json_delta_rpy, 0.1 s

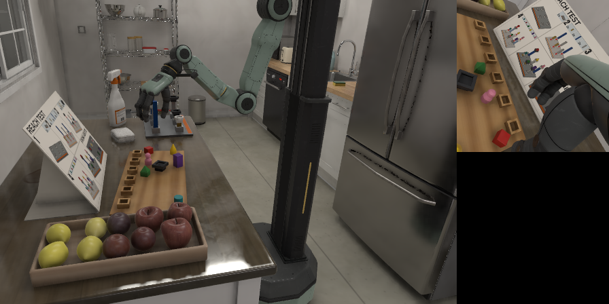R 582 137 1085, 13 -1 -99, 78 61 9, 72, tips 19 11 148, 31 101 150, 8 102 150, -13 49 80. Base. Camera 609 1398 1462, -23 -89 -39, -97 23 4

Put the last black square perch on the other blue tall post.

{"arm": {"position": {"x": -1.3, "y": 22.7, "z": -9.4}, "rotation": {"roll": -0.2, "pitch": -0.4, "yaw": 3.1}}}
